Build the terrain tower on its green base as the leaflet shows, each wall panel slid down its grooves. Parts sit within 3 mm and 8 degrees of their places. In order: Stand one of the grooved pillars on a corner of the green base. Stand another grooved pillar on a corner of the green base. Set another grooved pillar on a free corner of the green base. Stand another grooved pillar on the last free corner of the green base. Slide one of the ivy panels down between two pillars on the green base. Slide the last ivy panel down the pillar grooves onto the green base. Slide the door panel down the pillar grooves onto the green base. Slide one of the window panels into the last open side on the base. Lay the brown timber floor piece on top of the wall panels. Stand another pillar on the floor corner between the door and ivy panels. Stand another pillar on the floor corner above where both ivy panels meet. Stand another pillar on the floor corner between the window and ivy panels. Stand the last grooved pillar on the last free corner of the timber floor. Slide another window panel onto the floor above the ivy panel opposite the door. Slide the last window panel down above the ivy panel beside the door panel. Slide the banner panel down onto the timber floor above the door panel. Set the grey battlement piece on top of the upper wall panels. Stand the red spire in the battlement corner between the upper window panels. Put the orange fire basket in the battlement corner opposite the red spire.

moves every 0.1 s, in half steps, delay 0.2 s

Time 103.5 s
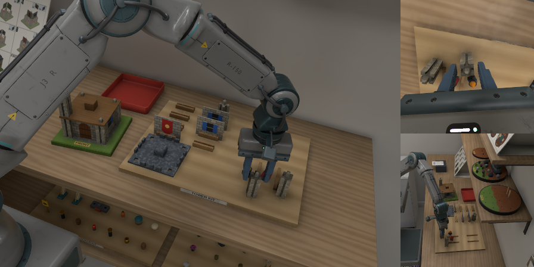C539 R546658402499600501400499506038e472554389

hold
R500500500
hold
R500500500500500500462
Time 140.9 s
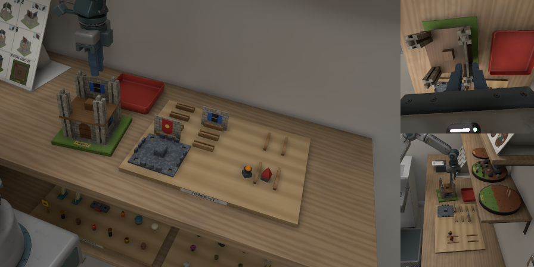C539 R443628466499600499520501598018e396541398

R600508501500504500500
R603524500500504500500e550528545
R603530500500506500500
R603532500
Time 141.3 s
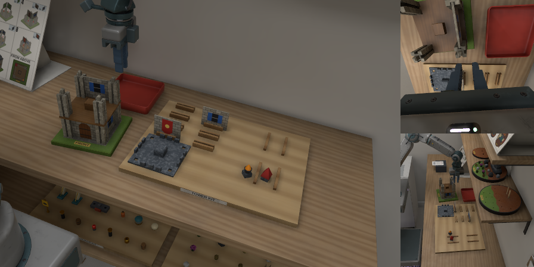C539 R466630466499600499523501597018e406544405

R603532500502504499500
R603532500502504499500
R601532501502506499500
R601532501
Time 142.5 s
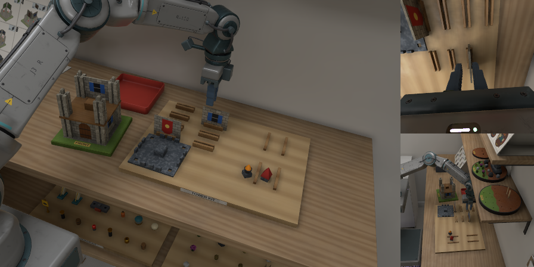C539 R523650466498600500532501595018e451573419

hold
hold
hold
R501512502
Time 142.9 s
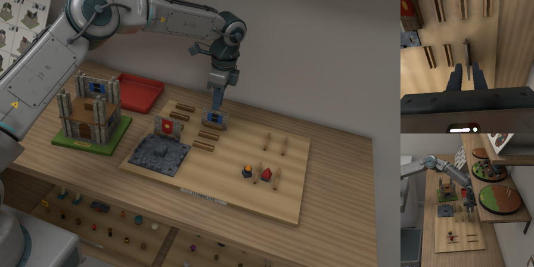C539 R525651466499600500532501595018e452574420

R501524502
R500532500
R500530500
R500524500
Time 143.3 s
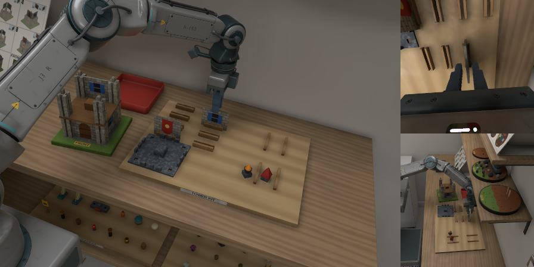C539 R525656466499600500532501595018e453576420

R500518500
hold
hold
hold
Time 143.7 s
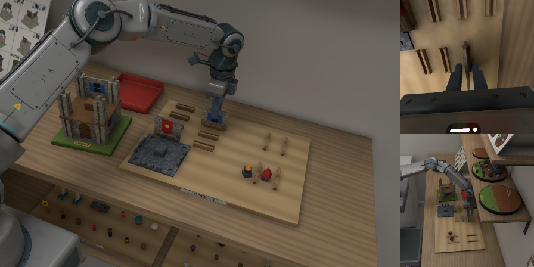C539 R525659466499600500532501595018e453578421

R500500500502498499482
hold
R500500500500500500500
hold
R500500500
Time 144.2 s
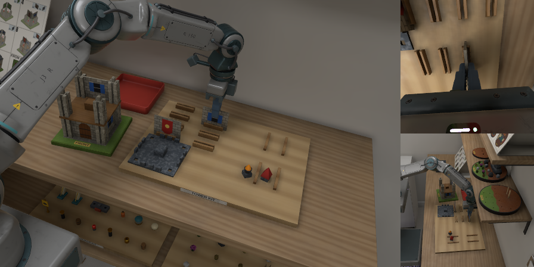C539 R525659466499600501531500595003e453577421

hold
R500496500
R500490500
R497472499
R495446498500498500500
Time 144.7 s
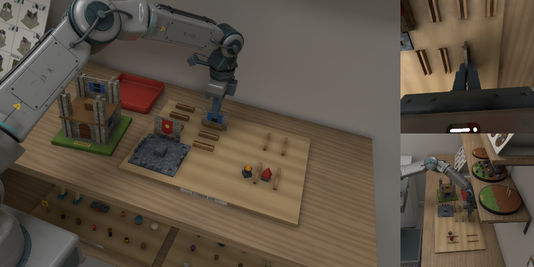C539 R525659466499600500532500595003e453577421

R480426497500490500500e475460491
R457420494499478498500e453444489
R434428492499468498500e438434484
R425442491499464498500
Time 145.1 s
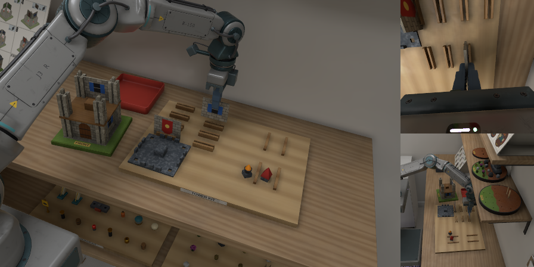C539 R520645465499600500524500597003e447569419

R425456491499464498500
R426466493499464498500
R425468491499462498500
R425470491499462498500
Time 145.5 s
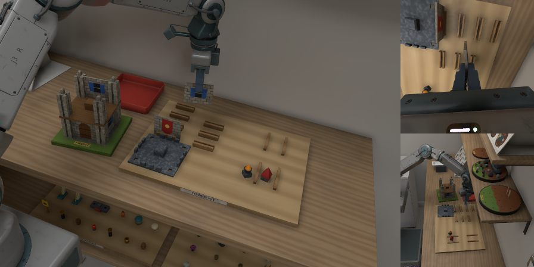C539 R505635464501600501498499600003e434555414

R425472491500464500500
R426472493500464500500
R426472493499464498500
R425472491499464498500e454462460
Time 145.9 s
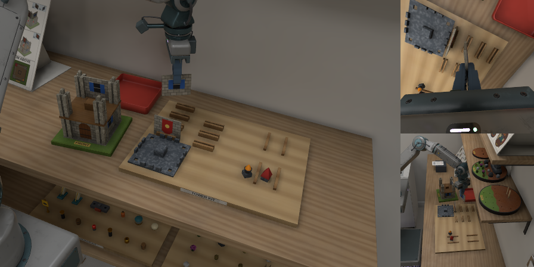C539 R491630462502600501475499597003e424545406

R424472492499462498500e457464457
R426472493502462499500e465464454
R426472493502464499500
R425472491500464500500
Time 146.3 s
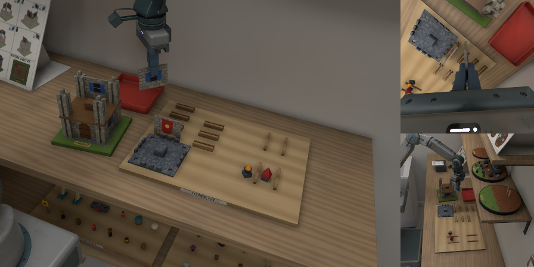C539 R473623460503600503446499584003e415537397

R425472491499464498500
R426472493501464497500
R426472493502464499500
R426472493500462500500
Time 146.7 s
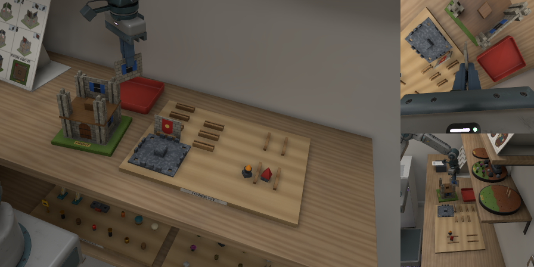C539 R458617459504600505426500568003e410530386

R426474493500462500500
R424478493502464499500
R424484492502464499500
R424492492502464499500
